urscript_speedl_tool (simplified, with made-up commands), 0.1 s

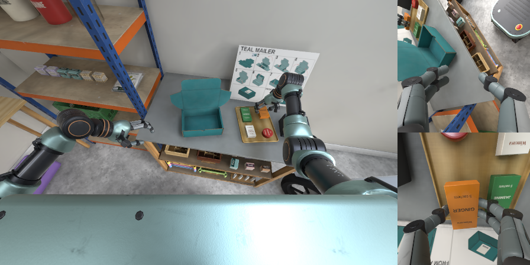R 373 632 514, -6 99 15, -100 -6 -5, 47, tips 0 -33 145, 12 31 147, -12 32 147. L -226 515 280, 50 82 28, -61 56 -56, 55, tips 0 37 146, 12 -35 146, -12 -35 146. Base. Head 0 60. Camera 687, 0 87 50, 100 0 0

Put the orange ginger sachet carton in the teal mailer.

right: speedl(in_tool([0.007, 0.007, -0.148, 0.04, -0.02, 0.16]), a=5)
right: rq_move(190)
right: set_thumb([0.000, 0.000, 0.000])
right: set_index([0.000, 0.000, 0.000])
right: set_middle([0.000, 0.000, 0.000])
left: speedl(in_tool([0.000, 0.000, 0.000, 0.00, 0.00, 0.00]), a=5)
left: rq_move(143)
left: set_thumb([0.000, 0.000, 0.000])
left: set_index([0.000, 0.000, 0.000])
left: set_middle([0.000, 0.000, 0.000])
set_base([0.000, 0.000, 0.00])
set_head([0.00, 0.00])
